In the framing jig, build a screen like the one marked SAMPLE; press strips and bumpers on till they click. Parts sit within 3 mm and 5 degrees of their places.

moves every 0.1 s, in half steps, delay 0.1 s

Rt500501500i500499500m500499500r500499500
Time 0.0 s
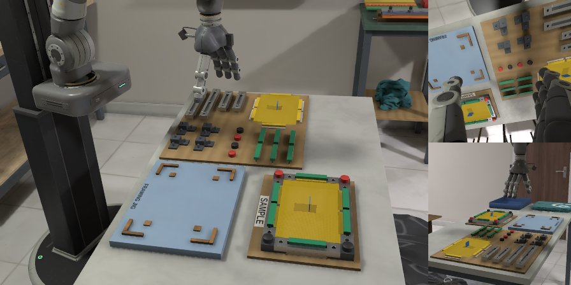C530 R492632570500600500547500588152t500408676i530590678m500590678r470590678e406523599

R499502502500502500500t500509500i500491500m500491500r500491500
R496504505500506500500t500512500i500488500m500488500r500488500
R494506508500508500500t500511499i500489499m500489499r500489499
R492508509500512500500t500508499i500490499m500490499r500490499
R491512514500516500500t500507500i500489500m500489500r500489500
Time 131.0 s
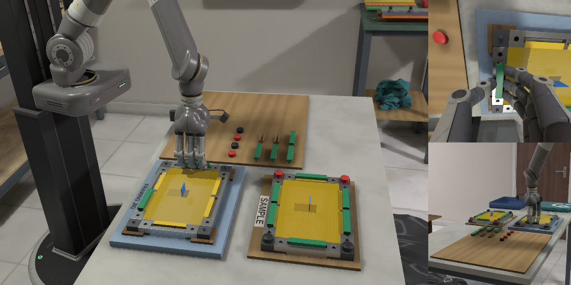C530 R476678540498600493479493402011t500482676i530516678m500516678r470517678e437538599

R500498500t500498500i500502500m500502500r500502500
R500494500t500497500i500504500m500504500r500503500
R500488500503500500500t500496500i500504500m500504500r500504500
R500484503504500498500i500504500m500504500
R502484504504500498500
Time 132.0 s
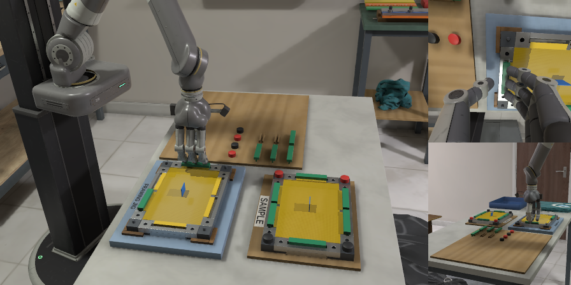C530 R477675544499600498479498402023t500476676i530522678m500522678r470522678e434536600

R502512504
R500514500
R500516500
R500522503503500500500
R500526503r500502501
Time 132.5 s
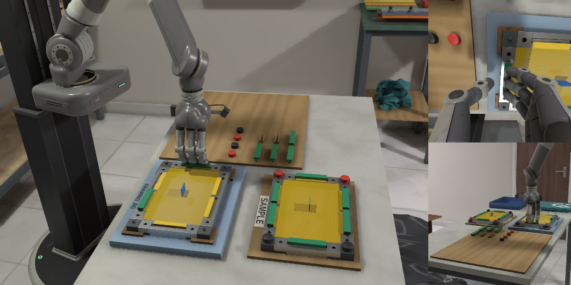C530 R477676545500600497479497402022t500476676i530521677m500521677r470521677e434536600

R500526503i500502502
R502528504i500503502r500503502
Rm500503503r500504503
Ri500504503m500504503
Ri500505504r500505504
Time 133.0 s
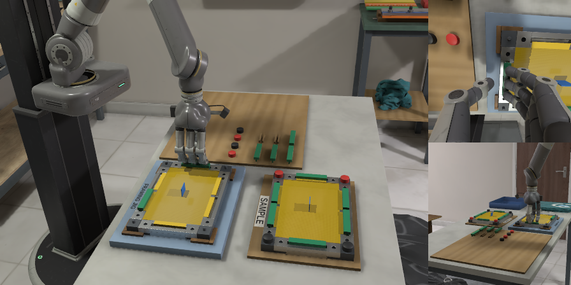C530 R477677544500600496478496402020t500476676i530519676m500520676r470519676e435536600

Rm500505504r500506504
Ri500506504
R502524504i500507503m500506503r500507503
R502516504m500506503r500507503
R500504503i500507503m500506503r500507503
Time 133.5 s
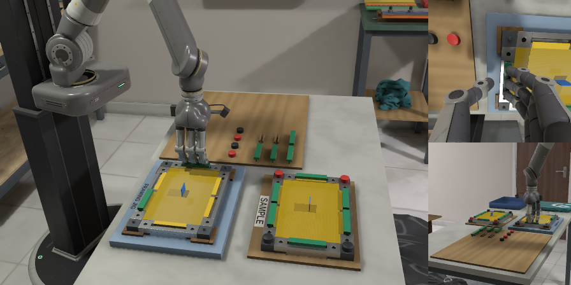C530 R477676545500600496478496402022t500476676i530521678m500521678r470521678e435536600

R502492501503500500500t500499500i500507502m500506502r500507502
R512476502503510500500i500506501r500506501
R525462505503520500500i500501499m500500499r500500499
R541464507500532500500i500497498m500497498r500496498
R552470512499544502500i500496498
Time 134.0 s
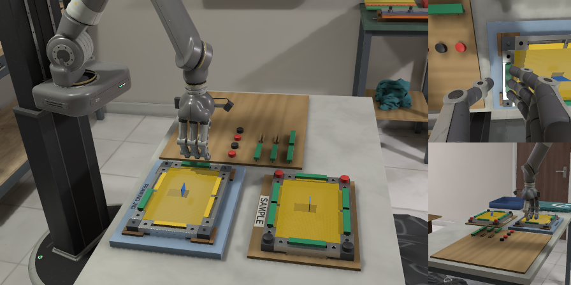C530 R481670546499600498468498405027t500475676i530527680m500526680r470527680e433535602

R569478517499554502500i500497499m500498499r500497499
R583484519497562500500
R593492519497564500500
R599496521499564502500i500499500
R600502523499566502500
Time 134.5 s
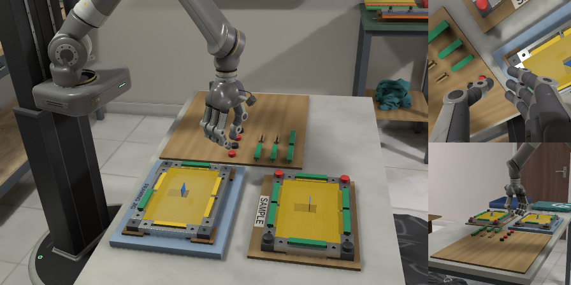C530 R503665551497600498422496437025t500475676i530524678m500524678r470524678e444543611

R602506521500566500500
R602514521498566499500
R600520520497564500500
R594526520500556500500
R586532518501548498500
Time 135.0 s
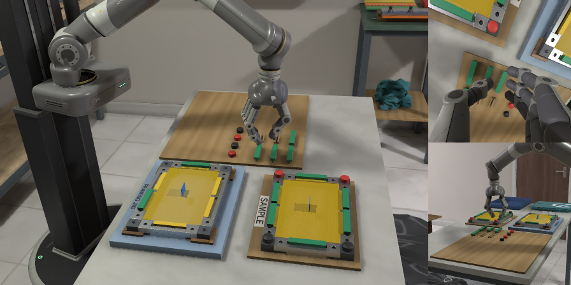C530 R531668557494600499400494494025t500475676i530523678m500524678r470523678e461564616

R570534513500536500500
R556534510498526499500
R543530507500514497500
R530524504
R516516500
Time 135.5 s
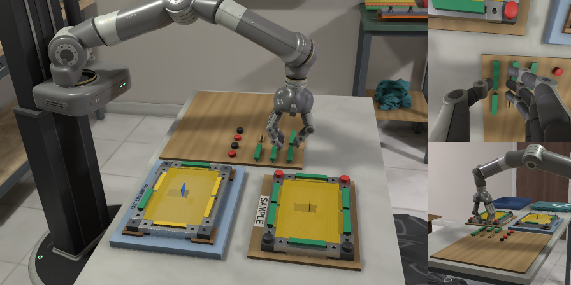C530 R547677561493600501402493520025t500475676i530523678m500524678r470523678e470584612

R506510499
R500506500
R498504499
hold
hold
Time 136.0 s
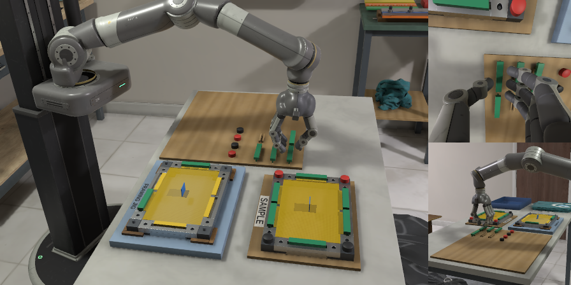C530 R549679561494600501402494520025t500475676i530523678m500524678r470523678e471586610

R498504499
R498510499
R498516499
R498518499498500499500
R500518500
R499516502t500505500i500496500m500495500r500495500
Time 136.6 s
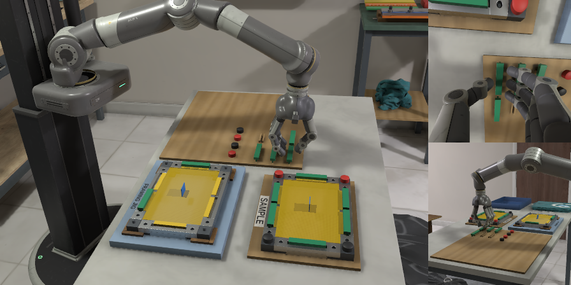C530 R548682561494600501402494520025t500475676i530523678m500524678r470523678e472587611

R500512500i500495500m500494500r500494500
R500510500t500505500i500495500m500494500
R500506500t500506500i500495500m500494500r500494500
R500504500t500505500i500495500m500494500r500494500
Rt500501500i500499500m500499500r500499500
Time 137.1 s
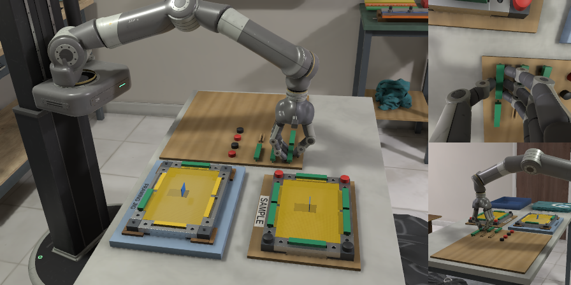C530 R548686561494600500402494520014t500480676i530518678m500518679r470518678e472589611

Rt500505497i500498498m500497498r500498498
Rt500509496i500496498m500495498r500496498
Rt500512494i500494497m500493497r500494497
Rt500511496i500494498
R498494499t500511496r500494498
